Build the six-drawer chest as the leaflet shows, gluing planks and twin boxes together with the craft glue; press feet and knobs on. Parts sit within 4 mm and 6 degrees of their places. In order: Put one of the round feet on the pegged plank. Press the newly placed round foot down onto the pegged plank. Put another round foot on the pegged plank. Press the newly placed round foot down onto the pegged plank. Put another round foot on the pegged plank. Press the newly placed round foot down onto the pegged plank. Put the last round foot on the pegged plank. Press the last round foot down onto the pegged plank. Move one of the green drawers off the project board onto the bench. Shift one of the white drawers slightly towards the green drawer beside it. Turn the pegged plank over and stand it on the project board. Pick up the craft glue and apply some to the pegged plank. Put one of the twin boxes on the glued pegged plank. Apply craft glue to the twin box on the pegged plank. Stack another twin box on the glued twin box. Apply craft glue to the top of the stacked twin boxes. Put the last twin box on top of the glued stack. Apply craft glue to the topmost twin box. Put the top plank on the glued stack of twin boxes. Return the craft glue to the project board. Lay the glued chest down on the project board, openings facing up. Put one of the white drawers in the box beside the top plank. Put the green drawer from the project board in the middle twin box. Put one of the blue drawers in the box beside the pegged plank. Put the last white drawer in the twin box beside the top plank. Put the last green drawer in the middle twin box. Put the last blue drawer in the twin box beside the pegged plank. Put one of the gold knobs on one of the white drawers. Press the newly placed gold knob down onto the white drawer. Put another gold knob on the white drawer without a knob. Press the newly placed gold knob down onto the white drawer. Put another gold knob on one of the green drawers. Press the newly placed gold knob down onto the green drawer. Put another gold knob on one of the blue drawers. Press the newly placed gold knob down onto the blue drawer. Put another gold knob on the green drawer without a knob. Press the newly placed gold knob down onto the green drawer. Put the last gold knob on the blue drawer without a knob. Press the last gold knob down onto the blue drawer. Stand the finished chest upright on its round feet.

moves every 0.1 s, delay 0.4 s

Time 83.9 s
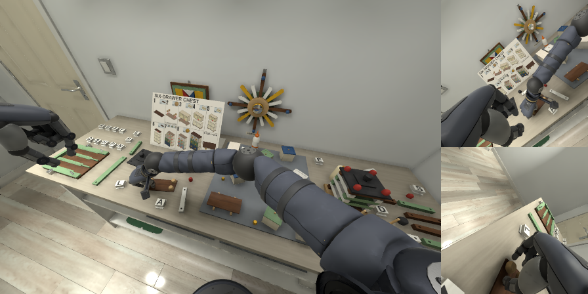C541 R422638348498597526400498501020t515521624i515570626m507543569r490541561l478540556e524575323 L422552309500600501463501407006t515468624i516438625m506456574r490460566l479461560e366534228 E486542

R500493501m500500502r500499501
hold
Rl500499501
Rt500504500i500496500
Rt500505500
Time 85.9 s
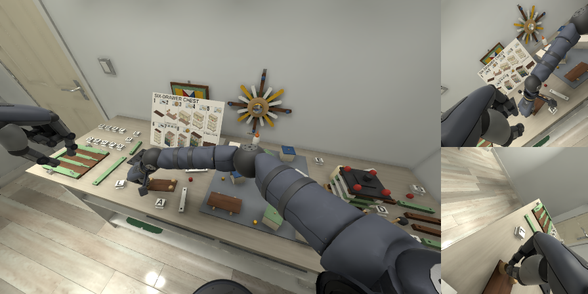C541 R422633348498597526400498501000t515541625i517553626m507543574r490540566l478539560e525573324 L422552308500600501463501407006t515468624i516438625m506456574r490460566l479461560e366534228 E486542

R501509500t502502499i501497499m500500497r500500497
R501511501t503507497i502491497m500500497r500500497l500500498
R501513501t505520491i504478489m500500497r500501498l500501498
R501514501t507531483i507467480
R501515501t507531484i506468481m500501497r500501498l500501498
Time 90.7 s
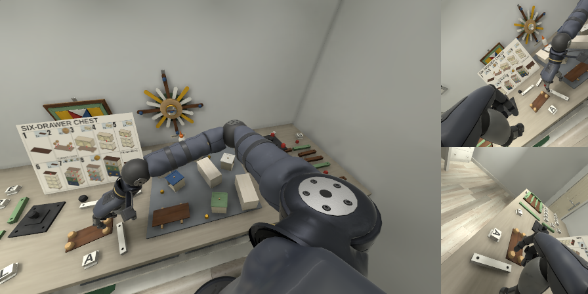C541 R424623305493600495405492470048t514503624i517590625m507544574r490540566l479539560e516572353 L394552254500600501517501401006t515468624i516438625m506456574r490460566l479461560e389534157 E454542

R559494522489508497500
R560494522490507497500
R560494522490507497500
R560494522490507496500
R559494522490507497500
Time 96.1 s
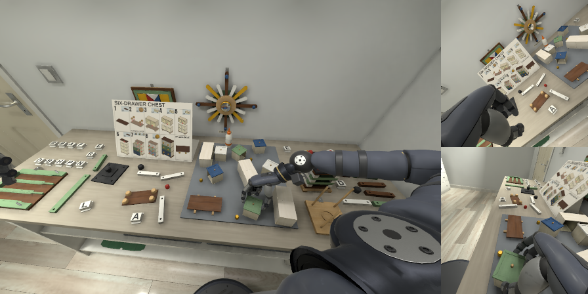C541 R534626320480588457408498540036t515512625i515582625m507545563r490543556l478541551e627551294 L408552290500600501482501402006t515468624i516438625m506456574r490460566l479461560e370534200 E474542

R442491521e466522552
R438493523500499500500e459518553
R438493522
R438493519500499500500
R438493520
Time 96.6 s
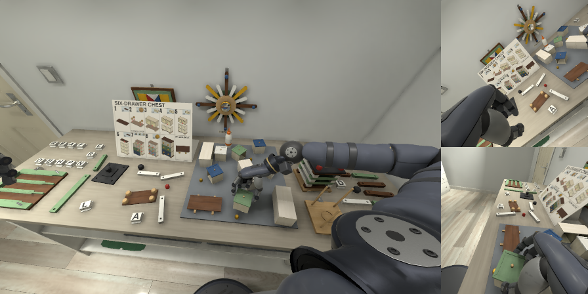C541 R525618323480588457408498539036t515512625i515582625m507545563r490543556l478541551e623556303 L408552290500600501482501402006t515468624i516438625m506456574r490460566l479461560e370534201 E474542

R438493521501499501500
R439493521
R441495520500499500500e442502524
R449500518
R460508514
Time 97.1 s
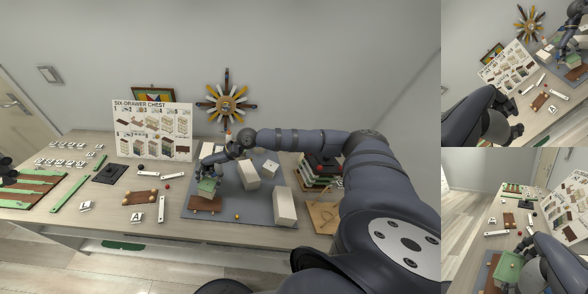C541 R489614336482588456407499537036t514512625i515582625m507545563r490543556l478541551e597565329 L408552290500600501482501402006t515468624i516438625m506456574r490460566l479461560e370534200 E474542

R478520508
R493529503
R501529501501500501500
R502523500
R501514500
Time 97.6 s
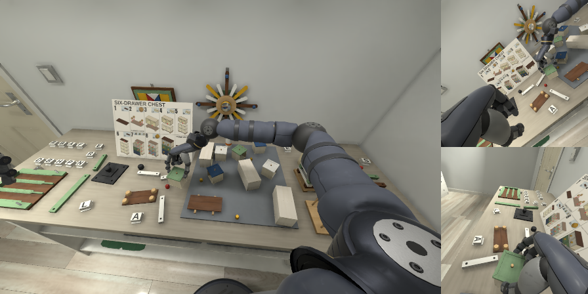C541 R460613346483588456406499535036t514512625i515582625m507545563r490543556l478541551e569567341 L408552290500600501482501402006t515468624i516438625m506456574r490460566l479461560e371534200 E474542

hold
Rt502514499
hold
hold
hold
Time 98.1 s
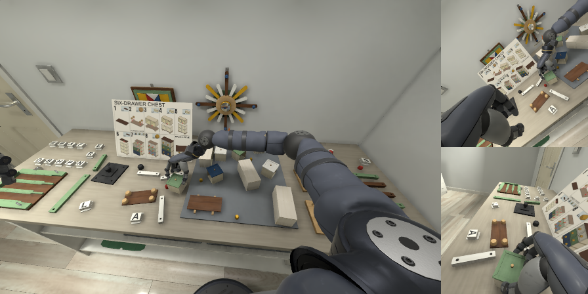C541 R458625347482588456406498535036t514512625i515582625m507545563r490543556l478541551e566574340 L408551290500600501482501402006t515468624i516438625m506456574r490460566l479461560e370534200 E474542

R500502500499501499500
R501505499498501499500
R501506499
R501505500
R500503500
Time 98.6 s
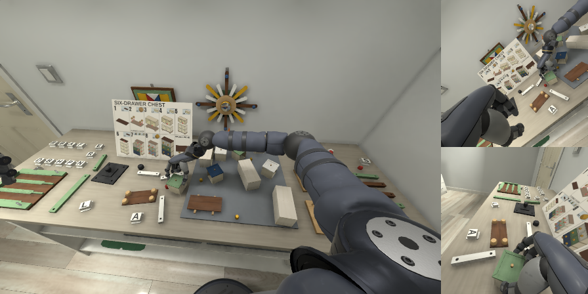C541 R458625347482588457406498535036t515512625i515582625m507545563r490543556l478541551e566574340 L408551290500600501482501402006t515468624i516438625m506456574r490460566l479461560e370534200 E474542

Rt500510499i500490499
Rt500504500i500497500
Rt500499500i500501500
Rt500498500i500502500
Rt500497500i500503500
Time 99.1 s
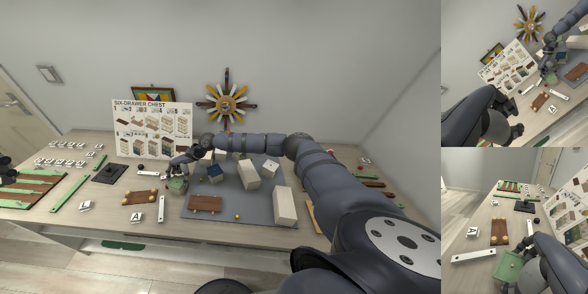C541 R458628346482588455407499536036t516512625i515582625m507545563r490543556l478541551e565575339 L408551290500600501482501402006t515468624i516438625m506456574r490460566l479461560e370534200 E474542

Rt500496500i500504500
Rt500494500i500505500m500499505r500498504l500500503
Rm500499506r500499504l500499503
Rm500500506r500498507l501498506
Rm500500506l500499503
Rm500500505r500500504
Rm500500504r500500502l500500502
Rr500500502
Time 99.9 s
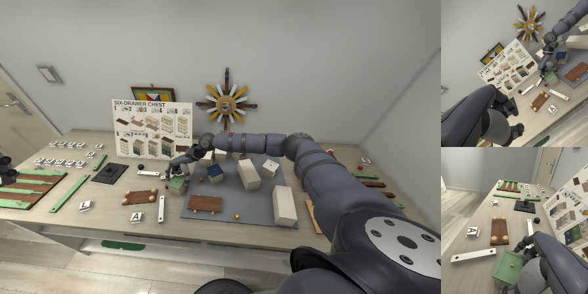C541 R458628346482588455407499536046t515506625i515589625m507544565r490542558l478541552e566575339 L408551290500600501482501402006t515468624i516438625m506456574r490460566l479461560e370534200 E474542

Rr500500502
Rl500500501
R501498501r500500501l500500501
R502490503e501492502
R503480506t500499500i500499500l501499501e502487503
R505473508501502499500t500503500i500495500r500500499
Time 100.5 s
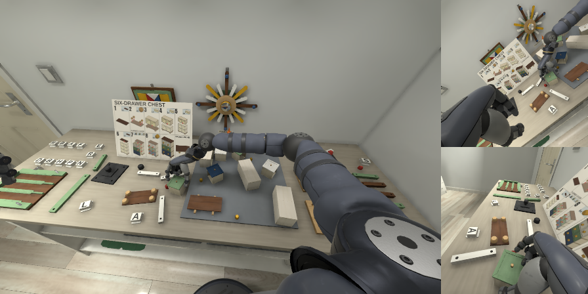C541 R458628346482588455407499536048t515504625i515590625m507544574r490541565l478540558e566575339 L408551290500600501482501402006t515468624i516438625m506456574r490460566l479461560e370534200 E474542

R509472511501506498500t500501500i500499500r500499500
R521478521503516495500t500503500i500496500r500500499
R533487531506526491500t499500500i500502500r500500501
R539493535507531489500
R539495536507532489500
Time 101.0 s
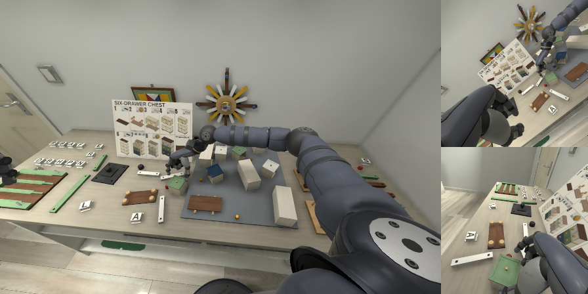C541 R459621349482588456407500537047t515504625i515588625m507544574r490540566l479539559e567571340 L408552290500600501482500402006t515468624i516438625m506456574r490460566l479461560e370534200 E474542

R538496536507533489500e516481496
R538496536507533488500
R538496537507533488500
R538497537507533488500
R536498536507532488500
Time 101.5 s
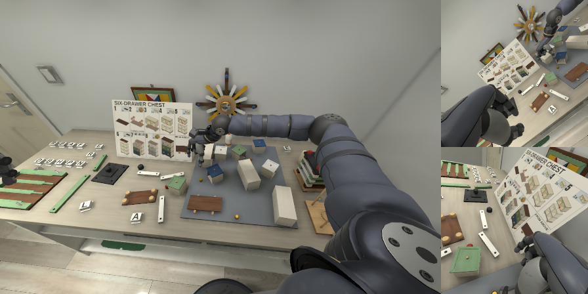C541 R478614367481595476438507578046t515505625i515588625m507544574r490540567l479539559e579559339 L408552290500600501482501402006t515468624i516438625m506456574r490460566l479461560e370534200 E474542

R533498533506529489500
R525499525505522492500e490495503
R516499515503515494500
R508500507
hold
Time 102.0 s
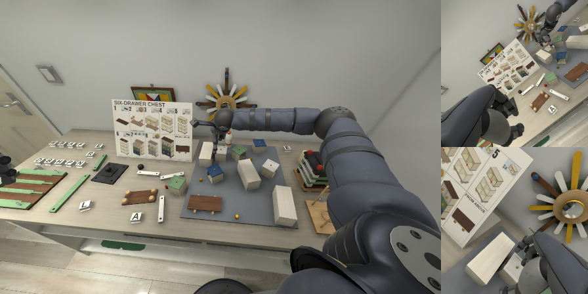C541 R497612385492600496489503599046t515505625i515588625m507544574r490540567l479539559e581553338 L408551290500600501482501402006t515468624i516438625m506456574r490460566l479461560e370534200 E474542

R500500500500500499500
hold
hold
R500512500
R500522500500501500500
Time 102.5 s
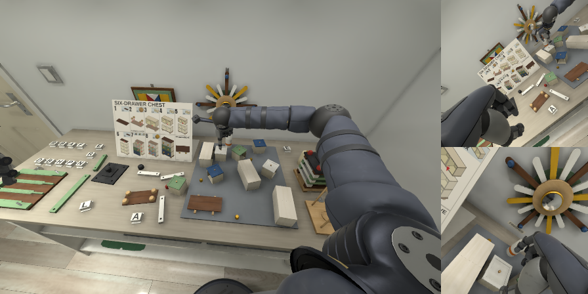C541 R505612393500600501513499599046t515505625i515588625m507544574r490540567l479539559e578552339 L408552290500600501482501402006t515468624i516438625m506456574r490460566l479461560e370534200 E474542

R500526500
R500523501
R500519500
R500514500
R500508500
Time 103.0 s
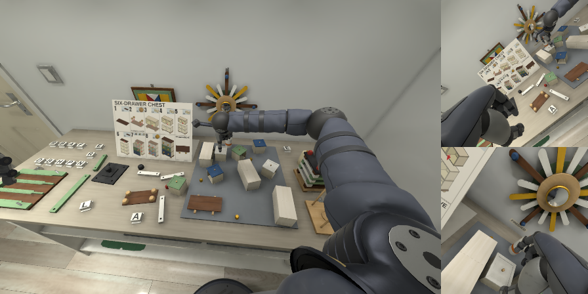C541 R505616393501600502514498599046t515505625i515588625m507544574r490540567l479539559e577554340 L408552290500600501482501402006t515468624i516438625m506456574r490460566l479461560e370534200 E474542

hold
hold
Rt500502500i500496500
Rt500503500i500495500
Ri500495500
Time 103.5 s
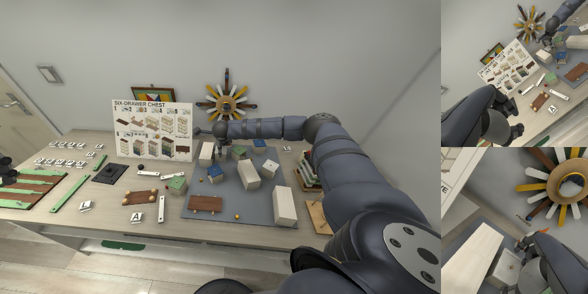C541 R505625394501600502514498599046t515505625i515588625m507544574r490540567l479539559e576559340 L408552290500600501482501402006t515468624i516438625m506456574r490460566l479461560e370534200 E474542

Rt500503500i500495500
Ri500495500
Rt500503500i500495500
Ri500495500
Rt500501500i500497500r500500499
Rt501506499i501493499m500500498r500500498l500501498
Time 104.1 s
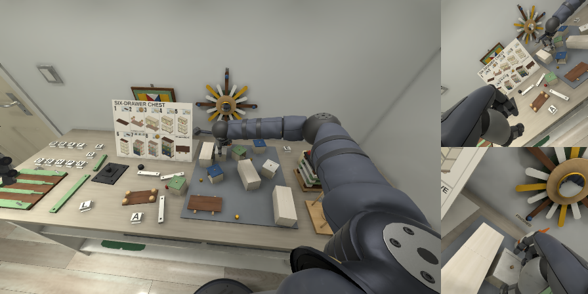C541 R505625393501600502514498599040t515508625i515582625m507544574r490540567l479539559e576559340 L408552290500600501482501402006t515468624i516438625m506456574r490460566l479461560e370534200 E474542

Rt501512499i501489499m500500497r500500497l501500497
Rt501513499i501489498m500500497r500500497l501500497
Rt501515499i501486498m500500497r500500497l501500497
Rm500500497r500500497
Rm500500497r500500497l500500498
Rm500500497r500500497l500500498
R500498500
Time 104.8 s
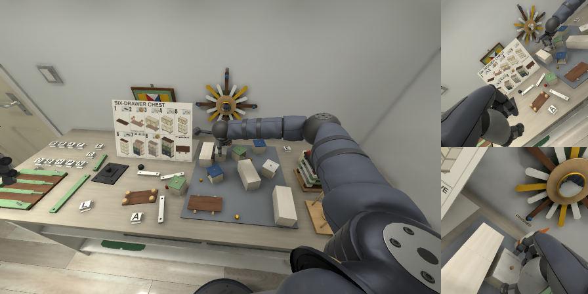C541 R505625393501600502514498599036t515510624i515578625m507544572r490540564l479539557e576559340 L408552290500600501482501402006t515468624i516438625m506456574r490460566l479461560e370534200 E474542

R501486500m500500497r499501497l500501498e502492500
R502473500500499501500e506486499
R504466500499496503500t500515499m500500497e515483496
R507465500498494504500m500501498r500501499l500501499
R507466500498492504500
